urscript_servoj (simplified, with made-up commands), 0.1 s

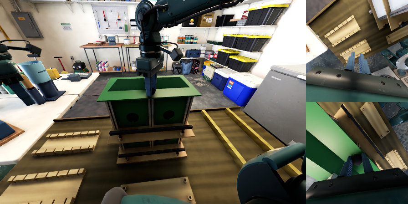R joints 152 17 -140 95 -31 74 172, 434 -123 376, 0 0 -100, -75 66 0, 29. L joints 120 46 -99 84 -70 105 -16, 486 267 380, 0 -1 -100, -83 -56 0, 14. Torso joints 488. Base. Head -18 35. Camera 113 -27 561, 78 -25 -58, -30 -95 0
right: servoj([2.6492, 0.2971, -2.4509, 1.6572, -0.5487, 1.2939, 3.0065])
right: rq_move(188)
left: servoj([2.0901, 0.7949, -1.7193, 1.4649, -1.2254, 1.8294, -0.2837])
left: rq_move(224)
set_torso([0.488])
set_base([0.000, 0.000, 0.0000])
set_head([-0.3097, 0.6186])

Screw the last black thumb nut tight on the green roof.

right: servoj([2.6484, 0.2950, -2.4544, 1.6534, -0.5466, 1.2936, 3.0191])
right: rq_move(154)
set_base([0.000, 0.000, 0.0003])
set_head([-0.3085, 0.6185])
